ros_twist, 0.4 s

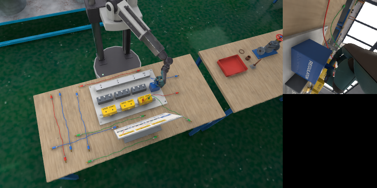R 722 122 898, 15 -93 -34, 98 18 -7, 0, tips 15 36 105, 19 58 104, 7 33 70, -8 29 64, -17 31 57. Base. Camera 1344 -370 2276, -38 23 -90, 35 93 9

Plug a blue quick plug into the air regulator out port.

twist: {linear: {x: 0.002, y: 0.001, z: 0.021}, angular: {x: 0.00, y: 0.00, z: 0.00}}
gripper: {position: 0.000}
thumb: {thumb_x: 0.002, thumb_y: 0.002, thumb_z: -0.003}
index: {index_x: 0.000, index_y: 0.000, index_z: 0.000}
middle: {middle_x: 0.000, middle_y: 0.000, middle_z: 0.000}
ring: {ring_x: 0.000, ring_y: 0.000, ring_z: 0.000}
little: {little_x: 0.000, little_y: 0.000, little_z: 0.000}
cmd_vel: {linear: {x: 0.000, y: 0.000}, angular: {z: 0.000}}
